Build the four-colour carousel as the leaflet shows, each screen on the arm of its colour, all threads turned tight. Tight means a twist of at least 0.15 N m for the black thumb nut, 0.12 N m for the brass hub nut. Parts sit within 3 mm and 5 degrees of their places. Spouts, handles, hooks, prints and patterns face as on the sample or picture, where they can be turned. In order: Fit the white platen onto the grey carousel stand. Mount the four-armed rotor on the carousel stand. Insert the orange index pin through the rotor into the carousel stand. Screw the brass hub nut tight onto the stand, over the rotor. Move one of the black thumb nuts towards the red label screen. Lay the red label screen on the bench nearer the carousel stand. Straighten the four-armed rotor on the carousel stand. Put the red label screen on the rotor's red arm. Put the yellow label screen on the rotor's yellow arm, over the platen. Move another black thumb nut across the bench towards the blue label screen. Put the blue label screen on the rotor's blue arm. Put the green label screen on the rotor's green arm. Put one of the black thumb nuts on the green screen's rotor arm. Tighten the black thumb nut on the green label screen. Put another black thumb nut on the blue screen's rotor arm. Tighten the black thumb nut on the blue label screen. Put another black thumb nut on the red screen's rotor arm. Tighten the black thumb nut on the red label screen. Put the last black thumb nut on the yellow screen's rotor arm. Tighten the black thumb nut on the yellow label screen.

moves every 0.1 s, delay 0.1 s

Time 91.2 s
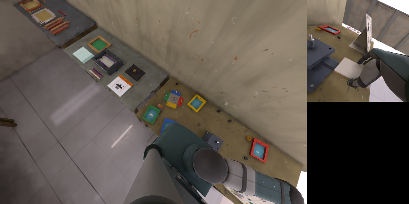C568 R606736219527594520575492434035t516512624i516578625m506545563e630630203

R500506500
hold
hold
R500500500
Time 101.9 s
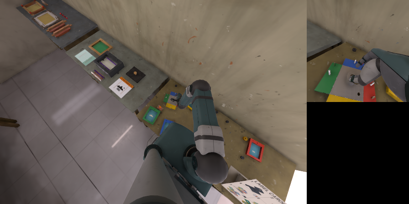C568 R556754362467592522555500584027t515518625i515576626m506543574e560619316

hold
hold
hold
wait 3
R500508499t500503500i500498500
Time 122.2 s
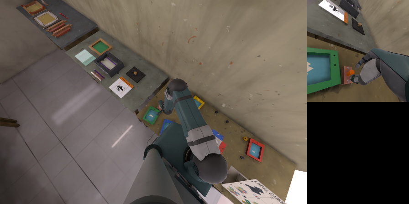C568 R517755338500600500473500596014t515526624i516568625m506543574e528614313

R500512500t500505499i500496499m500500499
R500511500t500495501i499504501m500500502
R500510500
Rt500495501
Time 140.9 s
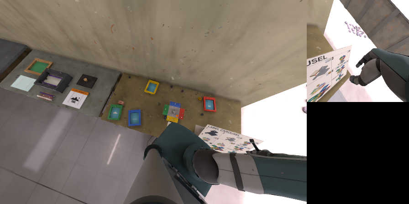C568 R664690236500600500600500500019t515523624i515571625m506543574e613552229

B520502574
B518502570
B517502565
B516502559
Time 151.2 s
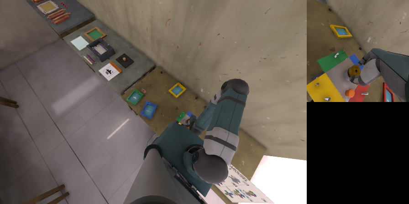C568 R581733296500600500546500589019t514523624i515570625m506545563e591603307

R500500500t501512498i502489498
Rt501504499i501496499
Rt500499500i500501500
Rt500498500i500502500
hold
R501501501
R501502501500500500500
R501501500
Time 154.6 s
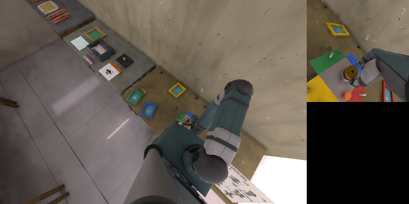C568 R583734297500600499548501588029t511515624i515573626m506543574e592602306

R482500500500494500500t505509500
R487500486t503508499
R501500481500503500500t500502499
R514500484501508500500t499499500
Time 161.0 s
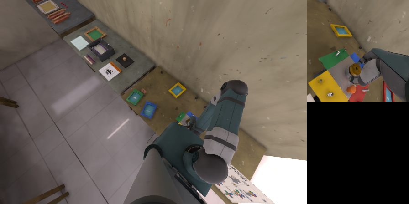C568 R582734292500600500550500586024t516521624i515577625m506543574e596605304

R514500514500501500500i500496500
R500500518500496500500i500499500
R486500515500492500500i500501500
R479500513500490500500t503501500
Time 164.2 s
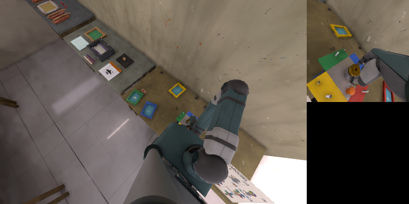C568 R581734294500600500547500588025t515520624i515577626m506543574e592605306

R518500500i500494499
R513500514499501500500
R499500519500496500500i500499500
R485500515500492500500
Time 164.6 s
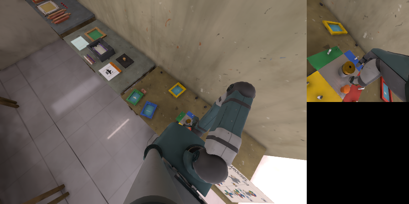C568 R586734295500600500553500585023t515520624i515573625m506543574e596603304

R479500513500490500500
R478499511500491500500t507505500
R482499500501494500500t509510500
R487500487t506510500
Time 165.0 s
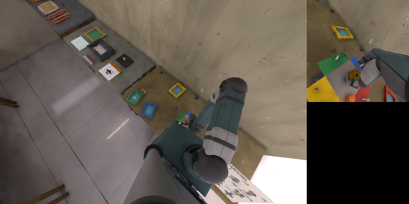C568 R579734300500600499542501591030t513514624i515573625m506543574e587602309

R501500481500504501500t502504500
R514500486500508501500t499500500
R515500497500506500500t498498500
R510500504t498498500
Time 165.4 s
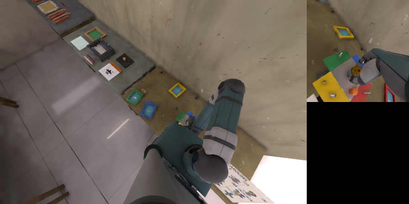C568 R579733294500600500545500589024t517522624i516579626m506543574e590605307

R505500505i500494499
R502500502i500497500
Ri499500500
Ri500501500
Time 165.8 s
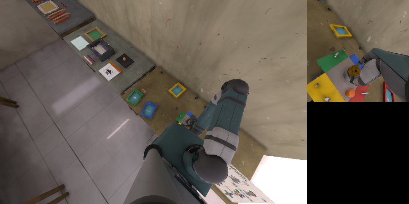C568 R581734296500600500547500588022t515520624i515572625m506543574e591603307

Rt500495500i500505500
Ri500505500
Rt500496500
hold
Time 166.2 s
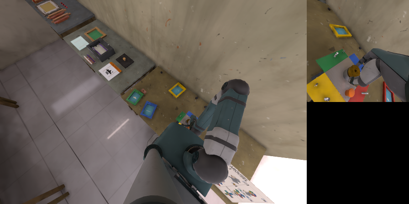C568 R581734296500600500547500588028t515517624i515576625m506543574e591603306

hold
R500500500499498499500
R499501501499495497500
R499501501498491495500
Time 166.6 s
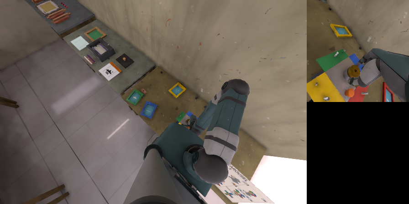C568 R581734296501600499545500589030t515516624i515578625m506543574e591603306

R499501501497489493500
R499501501497487492500
R498501501498486491500
R498500500498486491500
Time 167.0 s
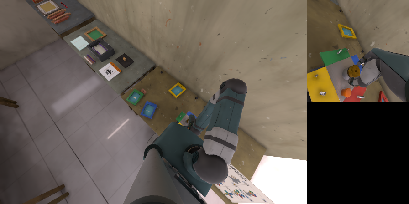C568 R581734296512599496529500596030t515516624i515578625m506543574e590604307

R498500500498487491500
R498501500498487491500
R498501499499487491500
R498500499500488491500
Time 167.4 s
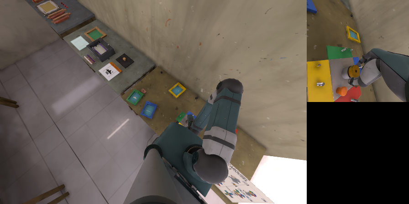C568 R581734296526596498509500600030t515516624i515578625m506543574e587606309

R498500499500490493500
R499500500500493495500
R499501500500496497500
R500501500500498498500
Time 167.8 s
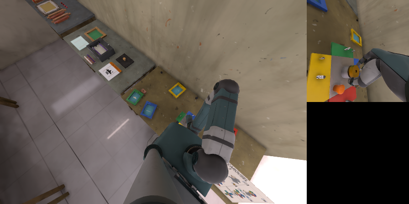C568 R581734296536593502496500600030t515516624i515578625m506543574e585608310

R500500500
hold
Rt500506500i500495500
hold
Ri500495500
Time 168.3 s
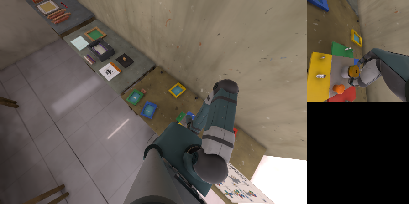C568 R581734296537593502495500600029t515517624i515577625m506543574e585609310

Rt500499500i500495500
Rt500499500i500495500
R500500500i500495500
Rt500501500i500499500
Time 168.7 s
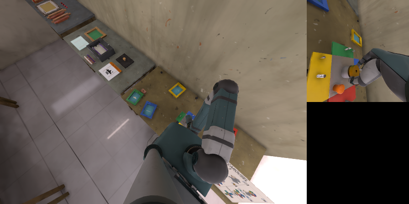C568 R581734296537593502495500600023t515519624i515570625m506543574e585609310

Rt500509499i501492498m500500499
Rt501517497i502485496m500500497
Rt501519496i502482495
Rt502520495i503480494m500500497
Rm500500497
Rt502520495i503480494m500500497
Rt502521495i502479494m500500497
Rt502522494i502478493m500500497
Ri503478493m500500497
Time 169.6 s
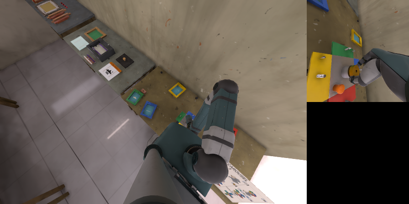C568 R581734296537593502495500600019t515522624i516568625m506544568e585609310

R501499500500503502500t503522494m500500497
R501499500500506505500
R501499500500509507500m500501498
R502499500500511509500
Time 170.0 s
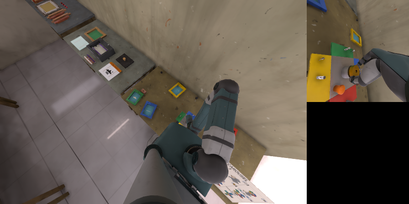C568 R581734296534594501499500600019t514522624i516568625m507544565e585608310

R502499500500513510500
R503499500501514510500t507523494m500501499
R503499499502514509500
R503499499502514509500t511524494
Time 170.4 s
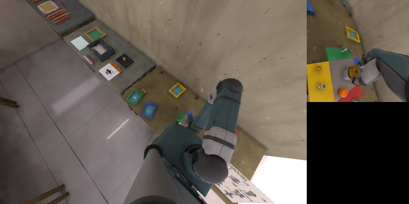C568 R580734296520598497517500599020t509521624i517568625m506545563e587605309

R504499499502514509500
R504499498502514508500t515524494
R503499498502511506500
R501499499501508504500t517524494i502481494
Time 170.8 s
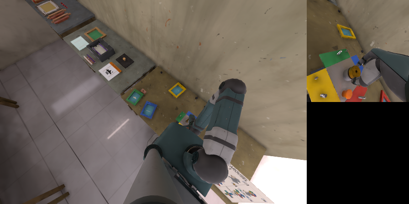C568 R580735297507600498535499594020t507522624i516567625m506545563e589604308

R501499499501506503500
R501499499501506503500
R501499499501505503500t519524494i501481494
R500499499501506503500
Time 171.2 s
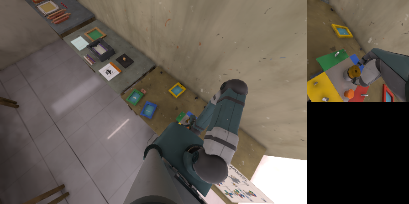C568 R581735296502600500544500590019t507522623i516567625m506545563e590604307

R501499499502508504500
R501499499503510505500
R501499499503509505500
R501499499502507503500t511521495i503480494
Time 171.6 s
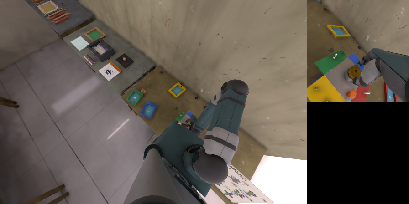C568 R581734296496600503552500585019t505523623i515567625m506545563e591605307

hold
hold
hold
R501500498501504502500
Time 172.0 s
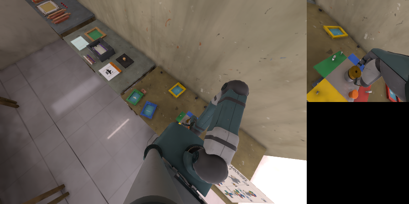C568 R581734296493600505557500582018t502523622i515566625m506545563e592605306

R501500498502507504500t515521496
R501499498504510505500
R501500497505512506500
R501500497505512506500
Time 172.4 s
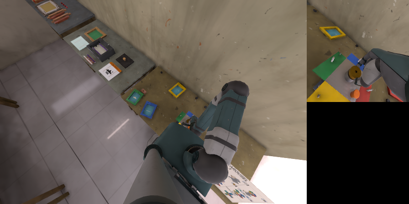C568 R581734296490599509563500577017t500524622i515566625m506545563e593606306

R501500497505511505500t519519497
R501500497504509504500
R501500498503506503500
Rt522518497
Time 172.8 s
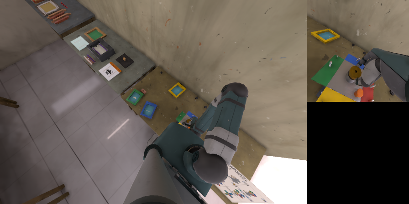C568 R581734296484597518574500568016t498526621i515567625m506545563e594609305

hold
hold
R502500499498498498500t524519497
R502500499496495496500
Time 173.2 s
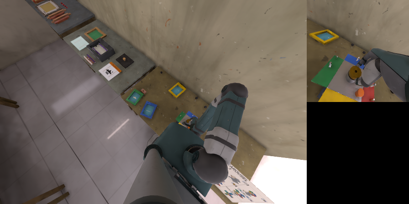C568 R581734296483597519575500566016t498525621i515567625m506545563e594609305

R501500499495493496500
R501500500496493496500t515515498i502485495
R501500500497496497500t505505500i501495499
R500500499499499499500t498499499i500501500
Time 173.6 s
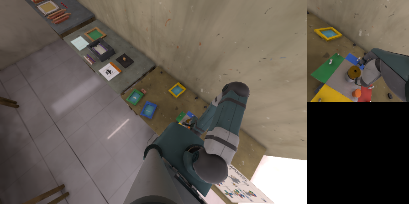C568 R581734296487599512568500574016t501525622i515567625m506545563e593607305

Rt498497499i500503500
R501500499t499495500i500505500
Rt508490502i500510500m500499505
Rt512493502m500498507
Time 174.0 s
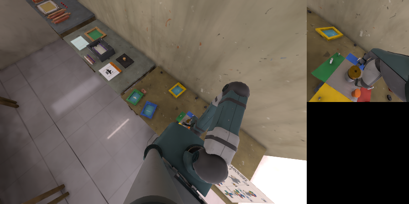C568 R582734296488599511567500574021t499522621i516570625m506545563e594607305

Rt512496502m500498507
Rt508499501m500500506
Rt505500501m500500505
hold
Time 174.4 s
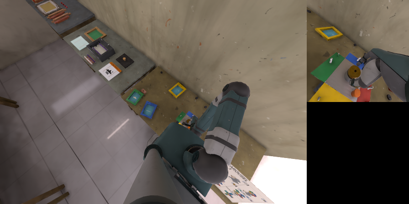C568 R582734296488599511567500574031t512515624i516579625m506543571e594606305

hold
R499500500499496498500t501502500i500499500
R499500501497493496500t501501500
R498500501496490495500
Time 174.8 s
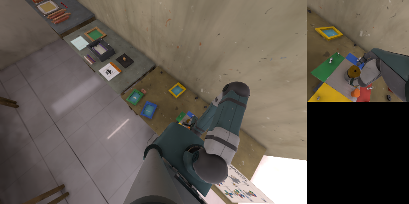C568 R582734296489599510565500576031t514515625i515579625m506543574e594606305

R498499501495487493500
R497499501494485492500
R497500501495484491500
R498500501496484491500
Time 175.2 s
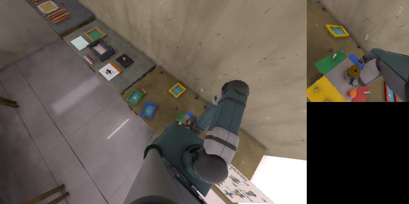C568 R581734296498600501550500586030t515516625i516578625m506543574e592604306

R498500501496484491500
R498500501496485491500
R498500500497487492500
R499500500499491494500
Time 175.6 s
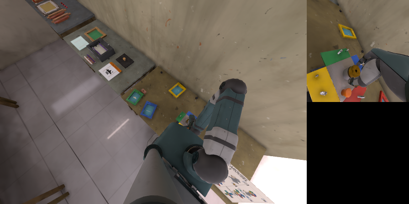C568 R581734296512599496529500596030t515516625i516578625m506543574e589604308

R499500500499494496500
hold
hold
hold
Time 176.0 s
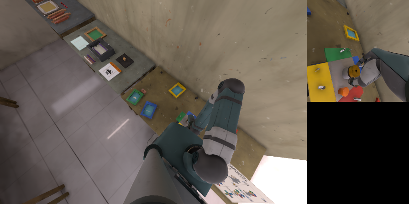C568 R581734296519598496519500598030t515516625i516578625m506543574e588605308

Rt500505500i500495500
hold
Rt500505500i500495500
Rt500499500i500495500
Rt500499500i500495500
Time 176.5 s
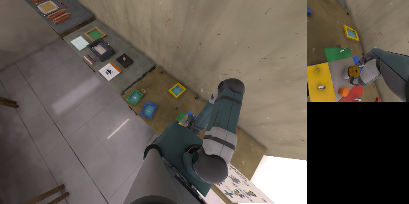C568 R581734296519598496519500598024t515519625i516573625m506543574e588605308

Ri500495500
Rt500508499i500494499m500500499
Rt501514497i501489497m500500497
Rt501511498i501491498
Rt501512498i501490498m500500497
Ri502489497m500500497
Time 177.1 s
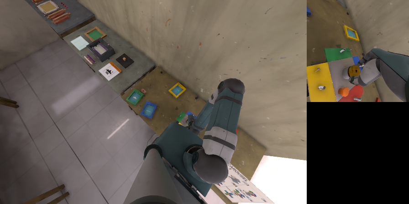C568 R581734296519598496519500598021t515520624i515570625m507543571e588605308

Rt501512498m500500497
Ri502488497m500500497
R500500500500502501500t501515497i501486497m500500497
R500500500501504503500t501517496i501484496m500500497
R501499500501507505500t502519496i502483496m500500497
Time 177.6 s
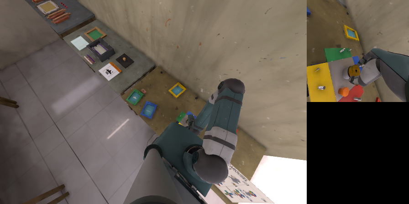C568 R581734296518598496520500598021t515520624i516570625m507543567e588604308

R501499500502510506500i503482495m500500497
R502499500503512507500t503520496i503481495m500501498
R502499500503513508500t504523495i503480494
R502500499503514508500t505524494i502479494m500501499
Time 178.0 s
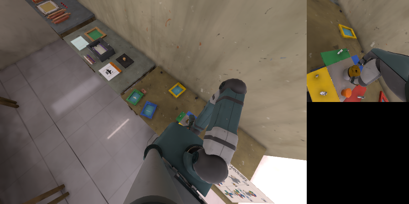C568 R581734296509600497533500594021t513521624i516569625m507544564e589604307

R502500499504514508500i502480494m500501499
R502500499504513507500t506523494
R502500499504512506500
R502500499503510505500
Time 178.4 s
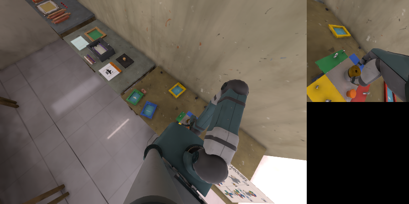C568 R581734296497600502551500586020t511522624i515568625m507545563e592604306

R502500499502507504500t509523494
R501500499501504502500
hold
Rt511522495
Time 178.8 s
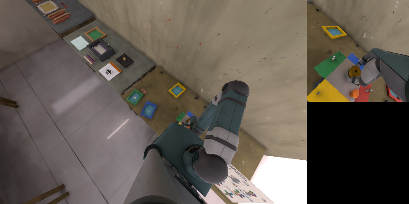C568 R581734296492599506560500580019t510522624i516568625m507545562e593605306

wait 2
R501500499499497498500
R501500500497493496500
R500500500497492495500
R500500500497492495500t507517496i502485496
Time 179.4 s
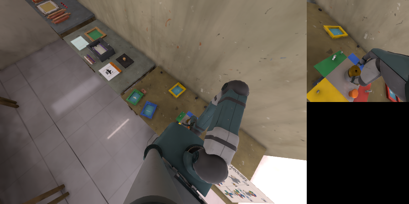C568 R581734296494600504555500583020t513522624i516568625m507545562e592605306

R500500500498495497500t502506499i501495499
Rt498499500i500501500
Rt498497500i500503500
Rt498495500i500505500
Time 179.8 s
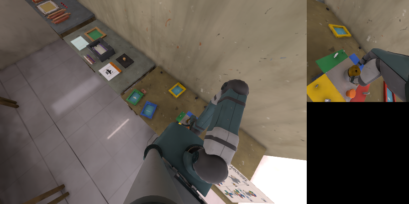C568 R581734296499600501548500588021t514521624i516569625m507545562e591604306

Rt500493500i500509500m500499505
Rt501495500i500507500m500498507
Rt502498500m500499508
Rm500500506
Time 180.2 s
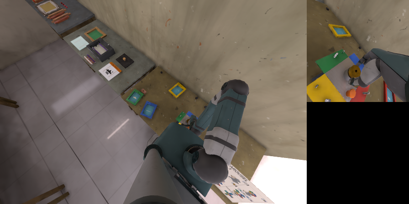C568 R581734296499600501549500587031t513515624i515577625m507544566e591604306

Rt501501500m500500505
hold
hold
R502490502500501500500t501503500i500497500
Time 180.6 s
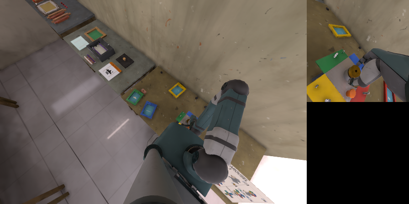C568 R581734296499600501549500587031t515515624i515578625m507543573e592604306

R505480505501502501500t501510499i501491499m500500498
R514475515502506502500t500505500i500496500m499500500
R523475524503509503500t500499500i500502500m500500501
R530474530504511504500i499505501
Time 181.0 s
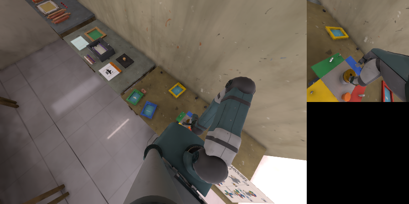C568 R584727299497600502552499585021t516521624i516572625m506543573e592595305

R534475532504513504500
R538480532505514505500
R540486532505514505500
R542493532505514504500
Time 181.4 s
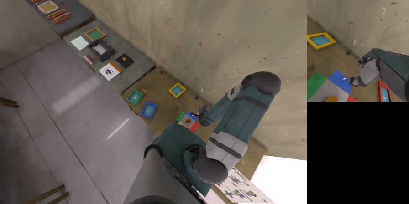C568 R598717313492599510567498574028t515517624i515577626m507543574e595579298

R544499531506514504500
R544508528506513504500
R543517525505512504500
R539527521505511503500
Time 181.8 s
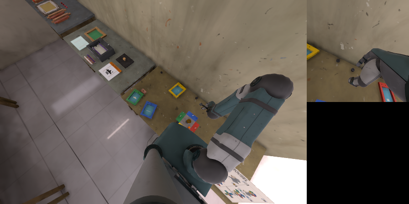C568 R616717327488597520581498559028t515517624i515577626m507543574e599579294

R535536517505510502500
R530543513504508502500
R526547510503507502500
R523549508503506501500
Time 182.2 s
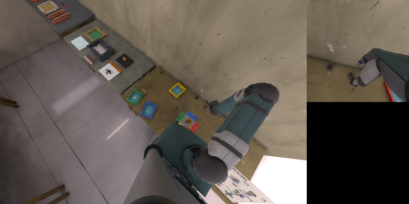C568 R631731336486595528589499546028t515517624i515577626m507543574e606595295

R520549507503505501500
R517545506502504501500
R515539505502504501500
R511528503502503500500
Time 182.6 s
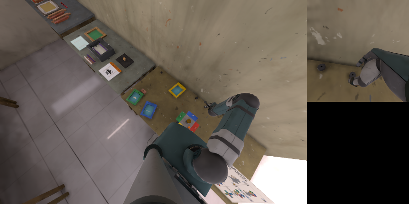C568 R640753340486594532592501538028t515517624i515577626m507543574e609621294

R507518501
R504509500
R502503499500501500500
hold
